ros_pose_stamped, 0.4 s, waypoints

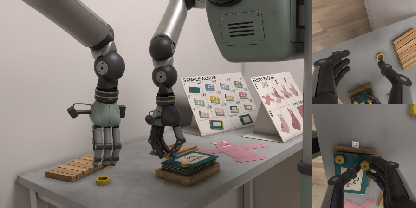R 347 31 81, -1 0 -100, 99 13 -1, 18, tips 0 -17 145, 23 12 145, 0 19 148, -23 11 145. L 398 255 127, 22 2 -98, 88 -44 19, 69, tips 0 44 145, 23 -43 147, 0 -43 147, -23 -43 147. Base. Camera -289 830 376, 64 -76 -14, -77 -64 -4
right_pose: {position: {x: 0.3470, y: 0.0307, z: 0.0811}, orientation: {x: -0.658, y: -0.753, z: 0.004, w: 0.002}}
right_gripper: {position: 0.0183}
right_thumb: {thumb_x: 0.0000, thumb_y: -0.0165, thumb_z: 0.1447}
right_index: {index_x: 0.0230, index_y: 0.0121, index_z: 0.1454}
right_middle: {middle_x: 0.0000, middle_y: 0.0195, middle_z: 0.1476}
right_ring: {ring_x: -0.0230, ring_y: 0.0112, ring_z: 0.1454}
left_pose: {position: {x: 0.3982, y: 0.2551, z: 0.1266}, orientation: {x: 0.843, y: 0.526, z: 0.099, w: 0.052}}
left_gripper: {position: 0.0695}
left_thumb: {thumb_x: 0.0000, thumb_y: 0.0443, thumb_z: 0.1452}
left_index: {index_x: 0.0230, index_y: -0.0429, index_z: 0.1466}
left_middle: {middle_x: 0.0000, middle_y: -0.0429, middle_z: 0.1465}
left_ring: {ring_x: -0.0230, ring_y: -0.0429, ring_z: 0.1466}
base: {forward: 0.0000, left: 0.0000, turn_left: 0.000}

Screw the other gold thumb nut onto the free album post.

right_pose: {position: {x: 0.3458, y: 0.0322, z: 0.0783}, orientation: {x: -0.660, y: -0.751, z: 0.004, w: 0.002}}
right_gripper: {position: 0.0033}
right_thumb: {thumb_x: 0.0000, thumb_y: -0.0125, thumb_z: 0.1439}
right_index: {index_x: 0.0230, index_y: 0.0119, index_z: 0.1461}
right_middle: {middle_x: 0.0000, middle_y: 0.0105, middle_z: 0.1446}
right_ring: {ring_x: -0.0230, ring_y: 0.0116, ring_z: 0.1452}
left_pose: {position: {x: 0.3981, y: 0.2551, z: 0.1266}, orientation: {x: 0.843, y: 0.526, z: 0.099, w: 0.052}}
left_gripper: {position: 0.0699}
left_thumb: {thumb_x: 0.0000, thumb_y: 0.0440, thumb_z: 0.1452}
left_index: {index_x: 0.0230, index_y: -0.0432, index_z: 0.1466}
left_middle: {middle_x: 0.0000, middle_y: -0.0432, middle_z: 0.1465}
left_ring: {ring_x: -0.0230, ring_y: -0.0433, ring_z: 0.1466}
